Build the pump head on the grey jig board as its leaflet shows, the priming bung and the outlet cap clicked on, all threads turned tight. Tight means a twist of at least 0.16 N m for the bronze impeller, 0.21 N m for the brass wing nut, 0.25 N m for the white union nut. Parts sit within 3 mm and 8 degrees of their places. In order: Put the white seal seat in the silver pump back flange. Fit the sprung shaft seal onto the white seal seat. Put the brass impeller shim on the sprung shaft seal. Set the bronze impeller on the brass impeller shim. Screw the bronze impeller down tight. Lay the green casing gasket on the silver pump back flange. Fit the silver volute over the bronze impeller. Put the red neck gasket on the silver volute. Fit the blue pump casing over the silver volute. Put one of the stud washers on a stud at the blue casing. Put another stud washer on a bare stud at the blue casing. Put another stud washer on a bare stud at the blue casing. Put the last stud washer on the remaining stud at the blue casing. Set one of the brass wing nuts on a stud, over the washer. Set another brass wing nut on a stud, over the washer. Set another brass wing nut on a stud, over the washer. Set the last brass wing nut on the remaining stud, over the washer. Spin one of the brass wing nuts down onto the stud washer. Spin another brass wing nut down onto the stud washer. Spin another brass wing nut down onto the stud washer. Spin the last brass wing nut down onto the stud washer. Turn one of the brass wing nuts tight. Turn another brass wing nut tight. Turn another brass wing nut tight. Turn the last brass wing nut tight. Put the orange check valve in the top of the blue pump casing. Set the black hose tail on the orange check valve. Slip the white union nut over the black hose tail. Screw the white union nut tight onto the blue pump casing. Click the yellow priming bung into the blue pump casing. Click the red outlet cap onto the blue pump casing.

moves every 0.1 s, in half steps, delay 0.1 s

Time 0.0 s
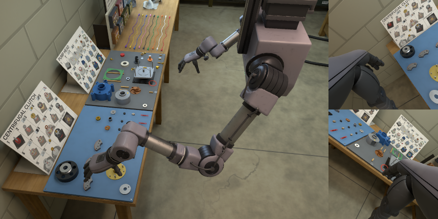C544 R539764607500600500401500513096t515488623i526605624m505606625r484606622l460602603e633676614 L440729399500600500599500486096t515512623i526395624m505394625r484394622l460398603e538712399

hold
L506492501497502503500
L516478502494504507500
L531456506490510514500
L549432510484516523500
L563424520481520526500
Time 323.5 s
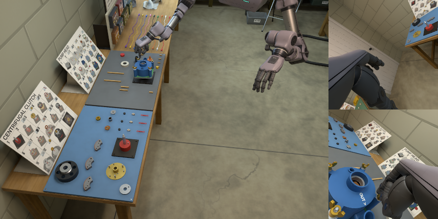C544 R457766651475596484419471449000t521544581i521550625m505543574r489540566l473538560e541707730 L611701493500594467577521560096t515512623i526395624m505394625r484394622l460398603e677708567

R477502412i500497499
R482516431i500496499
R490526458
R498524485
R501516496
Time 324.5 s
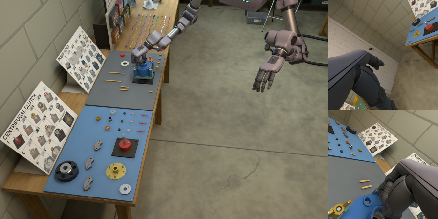C544 R454770628475596485419471449000t521544581i520545624m505543574r489540566l473538560e544721703 L611701493500594467577521560096t515512623i526395624m505394625r484394622l460398603e677708567

R489476503
R476482521
R467494525i500504501
R470510521
R485524517i500502501
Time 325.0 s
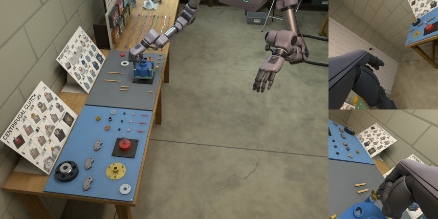C544 R448767629475596484419471449000t521544581i520546624m505543574r489540566l473538560e538720704 L611700493500594467577521560096t515512623i526395624m505394625r484394622l460398603e677708567

R512520518
R531506514
R539502500i500499500
R535502478i500497499
R516502461i500496499
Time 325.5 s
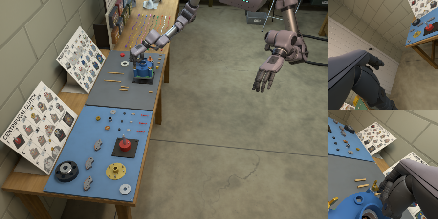C544 R452770632475596485419471449000t521544581i521550625m505543574r489540566l473538560e542720707 L611701493500594467577521560096t515512623i526395624m505394625r484394622l460398603e677708567

R497498456
R488486476
R487476503i500501500
R478480521
R469492523
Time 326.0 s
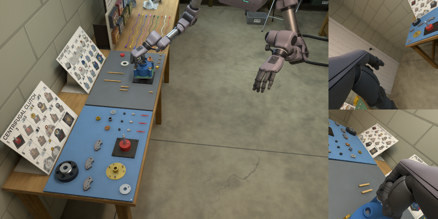C544 R452768626475596484419471449000t521543581i520544623m505543574r489540566l473538560e543721701 L611700493500594467577521560096t515512623i526395624m505394625r484394622l460398603e677708567

R478498515i500502501
hold
R500500500
Ri500502501
hold
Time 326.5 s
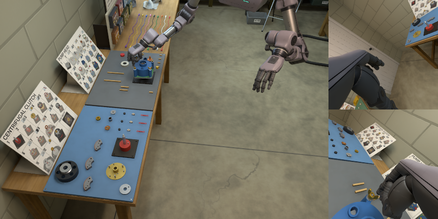C544 R448767629475596484419471449000t521544581i520546624m505543574r489540566l473538560e539720704 L611700493500594467577521560096t515512623i526395624m505394625r484394622l460398603e677708567

hold
R494514507
R493526513
R511518515
R531506514
R539502500
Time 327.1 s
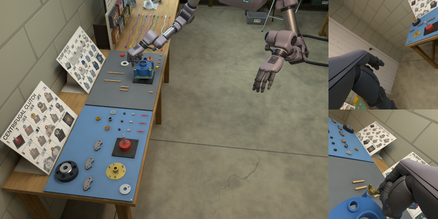C544 R449770632475596484419471449000t521544581i521549625m505543574r489540566l473538560e541719706 L611700493500594467577521560096t515512623i526395624m505394625r484394622l460398603e677708567

R535502478
R514500460i500497499
R496498458
R487486478
R487476503
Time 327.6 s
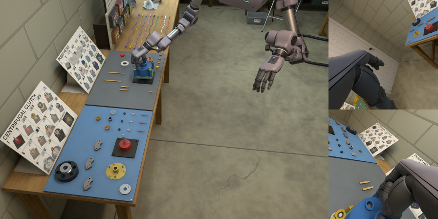C544 R453770626475596484419471449000t521544581i520544623m505543574r489540566l473538560e544722701 L611700493500594467577521560096t515512623i526395624m505394625r484394622l460398603e677708567

R477480519i500503501
R467494525i500504501
R472512522i500504501
R485524519i500502501
R510518517
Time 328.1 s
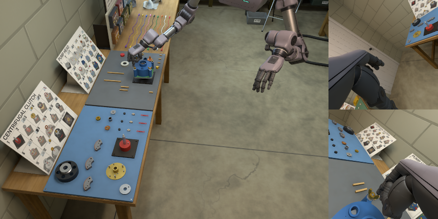C544 R447769630475596484419471449000t521544581i520545624m505543574r489540566l473538560e538719704 L611700493500594467577521560096t515512623i526395624m505394625r484394622l460398603e677708567

R531506514i500502501
R540504498
R535504478
R517500459i500496499
R497498456
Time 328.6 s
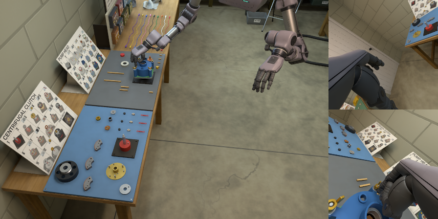C544 R453771631475596485419471449000t521544581i521549625m505543574r489540566l473538560e544721705 L611701493500594467577521560096t515512623i526395624m505394625r484394622l460398603e677708567

R488486476
R487476503i500502501
R477480519
R467494525i500503501
R472510522i500505502
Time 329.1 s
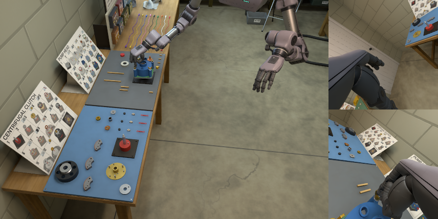C544 R450767628475596484419471449000t521544581i520545624m505543574r489540566l473538560e540720703 L611700493500594467577521560096t515512623i526395624m505394625r484394622l460398603e678708567

R485522517i500502501
R511518515
R531506514i500499500
R539502500
R535502478
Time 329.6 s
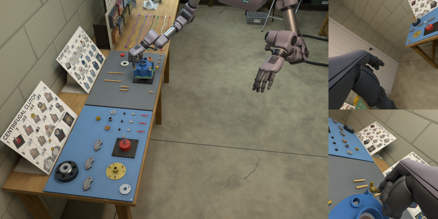C544 R450770632475596484419471449000t521544581i521551626m505543574r489540566l473538560e541719706 L611700493500594467577521560096t515512623i526395624m505394625r484394622l460398603e677708567

R514502460i500496499
R496498458
R489486479
R487476501
R477480519i500505502
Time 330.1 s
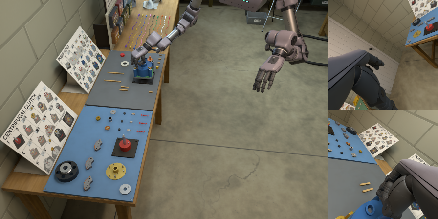C544 R453770625476596484419471449000t521544581i520542623m505543574r489540566l473538560e543722700 L611700493500594467577521560096t515512623i526395624m505394625r484394622l460398603e677708567

R467494525i500505502
R472512522i501506502
R486524515i500501500
R511518515
R531506516i500502501
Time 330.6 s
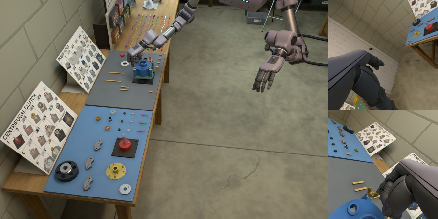C544 R447770631475596484419471449000t521544581i520547624m505543574r489540566l473538560e539720705 L611700493500594467577521560096t515512623i526395624m505394625r484394622l460398603e677708567

R541504502i500501500
R537504478
R516502461
R496496458
R487484478i500502501
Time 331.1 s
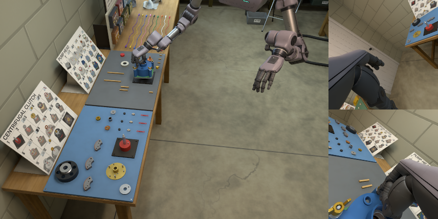C544 R454771628475596485419471449000t521543581i520544623m505543574r489540566l473538560e544721703 L611700493500594467577521560096t515512623i526395624m505394625r484394622l460398603e677708567

R487476503i500505502
R479482519i500503501
R469494525i500505502
R472510522
R485522517i500501501
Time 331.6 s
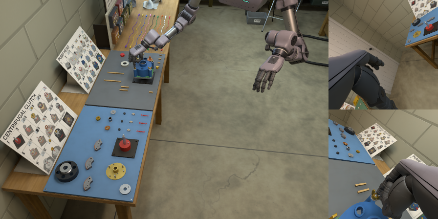C544 R449768629475596484419471449000t521544581i520546624m505543574r489540566l473538560e540720703 L611700493500594467577521560096t515512623i526395624m505394625r484394622l460398603e678708567

R511518515
R531506514i500499500
R538502497
R535504478i500495498
R519502459i500495498
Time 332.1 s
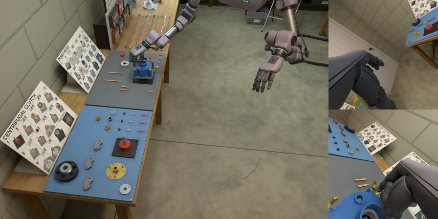C544 R451771632475596485419471449000t521544581i521551626m505543574r489540566l473538560e542720706 L611701493500594467577521560096t515512623i526395624m505394625r484394622l460398603e677708567

R499498456i500498499
R487486478i500501500
R487476503i500504502
R479480519i500505502
R467494523i500505502
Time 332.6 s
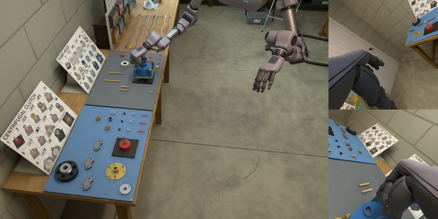C544 R452769626475596484419471449000t521543581i520543623m505543574r489540566l473538560e543721701 L611700493500594467577521560096t515512623i526395624m505394625r484394622l460398603e677708567

R470512521i500503501
R485522517i500501500
R512518518
R531508514i500498500
R540504498i500498500
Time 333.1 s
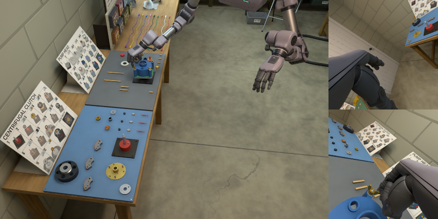C544 R448770631475596484419471449000t521544581i521550625m505543574r489540566l473538560e539720705 L611700493500594467577521560096t515512623i526395624m505394625r484394622l460398603e677708567

R535502478i500498499
R516502461i500496498
R497498456i500497499
R488486474i500499500
R487476501i500500501
